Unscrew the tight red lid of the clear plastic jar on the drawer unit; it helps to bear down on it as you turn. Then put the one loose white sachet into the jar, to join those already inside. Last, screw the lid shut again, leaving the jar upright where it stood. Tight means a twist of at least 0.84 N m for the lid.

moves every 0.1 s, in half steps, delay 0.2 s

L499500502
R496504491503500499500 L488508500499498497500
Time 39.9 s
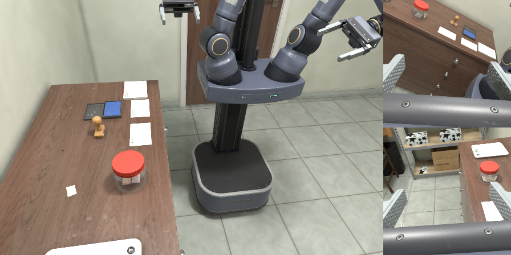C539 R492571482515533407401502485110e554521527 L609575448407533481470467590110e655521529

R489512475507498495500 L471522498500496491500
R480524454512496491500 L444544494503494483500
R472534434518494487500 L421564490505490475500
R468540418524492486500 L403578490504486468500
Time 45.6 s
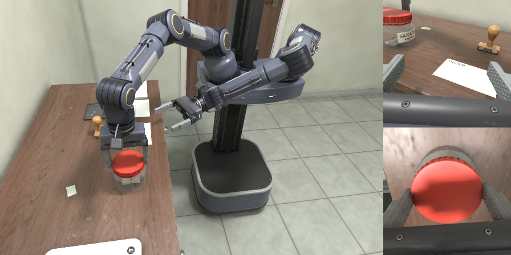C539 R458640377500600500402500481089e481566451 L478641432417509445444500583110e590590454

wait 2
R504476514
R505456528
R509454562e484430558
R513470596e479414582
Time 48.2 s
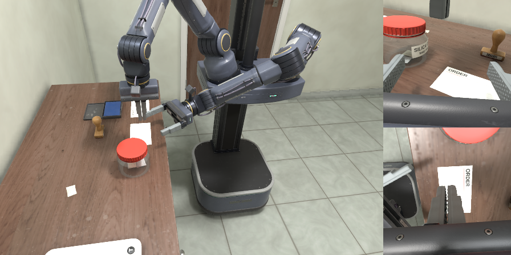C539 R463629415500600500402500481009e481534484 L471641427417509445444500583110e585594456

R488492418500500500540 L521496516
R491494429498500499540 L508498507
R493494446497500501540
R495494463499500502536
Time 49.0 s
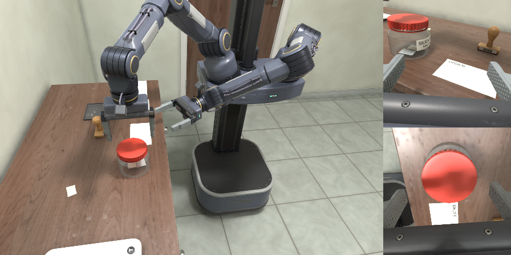C539 R459627391500600500402500481110e480549465 L478641432417509445444500583110e591591454

R499518502e488514498
R497538501e485520494
R496548503
R499546502
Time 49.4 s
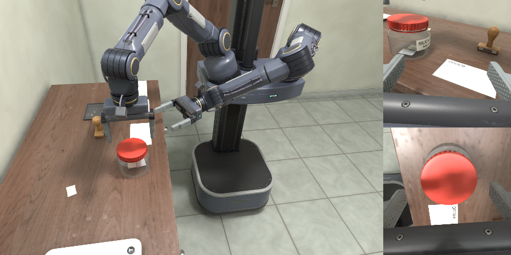C539 R458629391500600500402500481110e479550464 L478641432417509445444500583110e591591454

R501536503
R501528503498500499500
R501514503
hold
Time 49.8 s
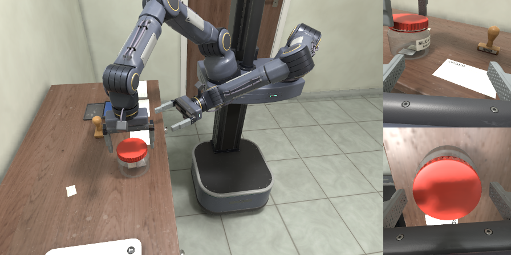C539 R458638391500600500402500481110e478553463 L478641432417509445444500583110e591591454

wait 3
R502496501500500500460
R502496501500500500460
R503498504500500500460
R503498504
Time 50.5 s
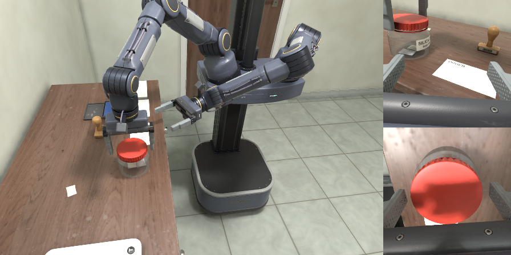C539 R458640391500600500402500481110e477554463 L478641432417509445444500583110e591591454

hold
R502498501500500500460
R501498503500500500490
R501498503500500500490
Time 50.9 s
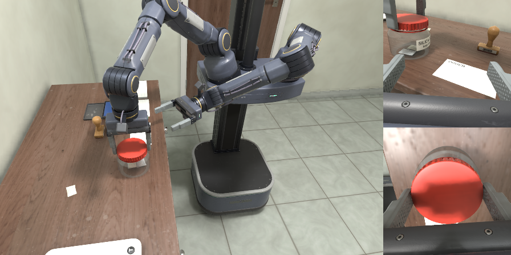C539 R458640391500600500402500481089e477554463 L478641432417509445444500583110e591591454

R501498503500500500490
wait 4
R505476512
R508456527
R513452562 L503496504
R517470597 L499496502
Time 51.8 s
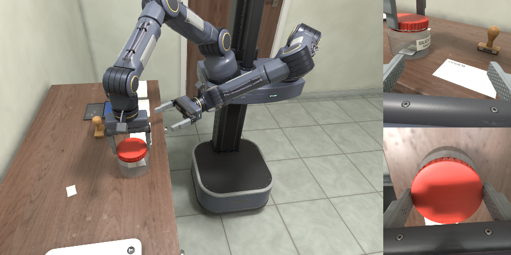C539 R458639391501600500402501481089e477553463 L478641432417509445444500583110e591591454

R520484616 L479500488e479506509
R522492613500500500500 L455504473499500502500e461518517
R519498590 L440506460
R514498565 L436506458
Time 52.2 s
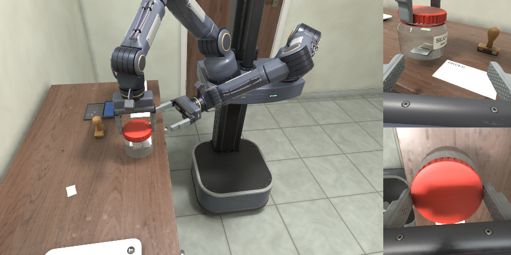C539 R461632408500600499402500481089e479539477 L476641431417509445444500583110e589591454

R508498532 L449504465
R502498513 L465504476
L482500488
hold
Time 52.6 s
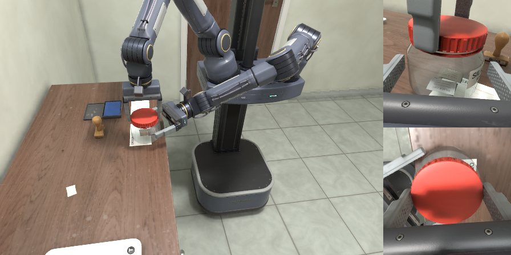C539 R464632422500600500402500481089e482533487 L464642422417508445444500583110e580597459

R503496502
hold
hold
hold
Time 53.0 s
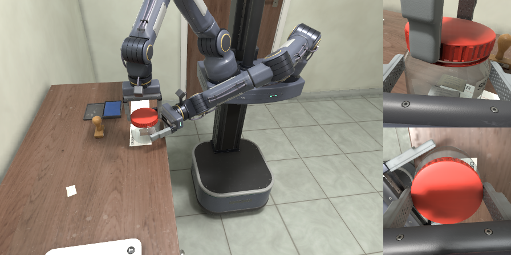C539 R464632422500600500402500481089e482533487 L461642421417509445445500583110e578599460

L502498501498500499460
L502498501498500499460
L501498503500500500460
hold
L503498504500500500460
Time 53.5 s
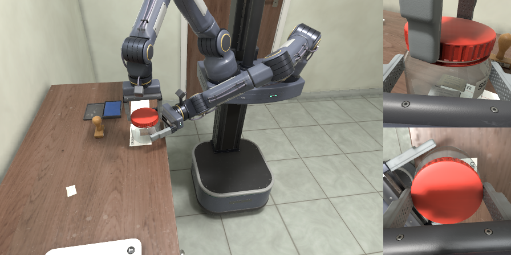C539 R464632422500600500402500481089e482533487 L461642421417509445444500583108e578599460

R502498501 L503498504500500500490
L503498504500500500490
L501498503500500500490
hold
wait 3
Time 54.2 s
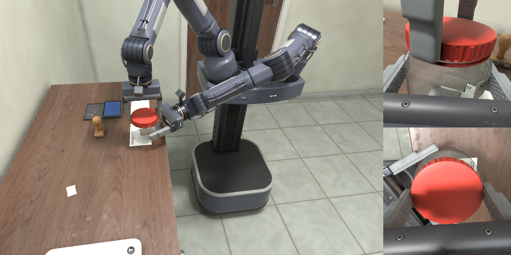C539 R464632422500600500402500481089e482533487 L461643420417509445444500583096e578599460

hold
R502498501499494502500
R502498501499488502500
R502500501500476500500
R501500503500464500500
R501498503499450502500
R503498504499440502500e487506507
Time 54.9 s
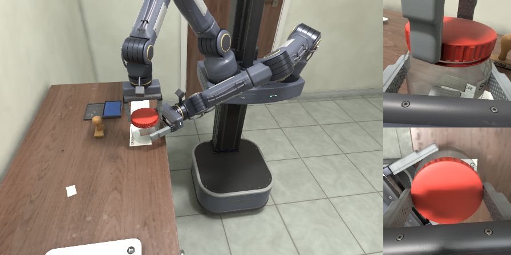C539 R464632422500600500403500476089e482533487 L462643420419509442442500581096e577599461

R503498504500426500500
R501498503500414500500 L499496506
R502496501499404502500
R503496502497398501500
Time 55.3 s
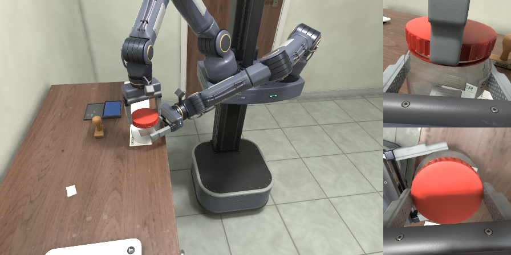C539 R463632422500600500417500444089e480534488 L462643420420509441441500581095e577599461

R503496502498392499500
R502496501498386499500e480510507
R502496501498382499500
R502498501498384499500
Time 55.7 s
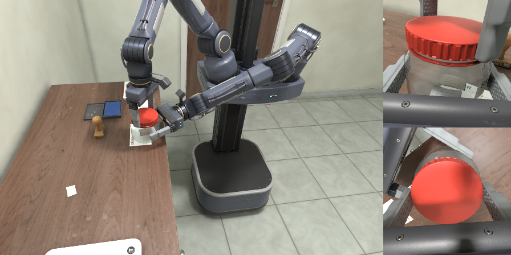C539 R463632422500600500474500403089e479534489 L462643421417509444444500583095e578599460

R503498502498382499500
R504496500498382499500e482512508
R503496502498384499500
R502498501498382499500
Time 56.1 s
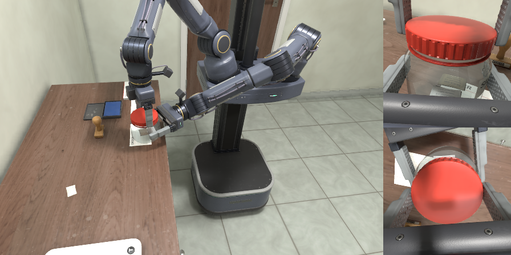C539 R463632422500600501555501416089e476536490 L462643421417509444444500583095e578599460

R502498501498380499500e479516509
R503496502498380499500
R503496502498380499500
R503496502498380499500e477518508
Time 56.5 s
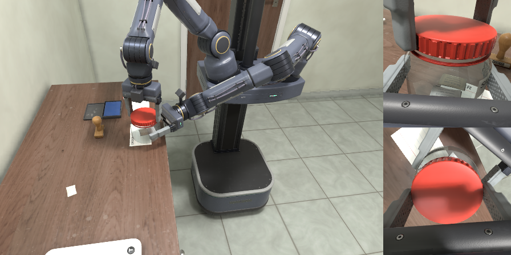C539 R463632422499600501599501483089e472538492 L462643421418509444444500583095e578598460

R503498502498384499500
R502498501499382497500
R503498502501380498500
R503496502498380499500e475524509
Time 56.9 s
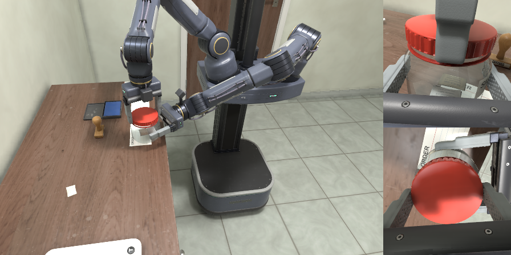C539 R463632422499600500579501562089e468541494 L462642421417509444444500583095e578598460

R503496502498382499500
R503496502498380499500
R503498502500382500500e474530506
R503498502500384500500
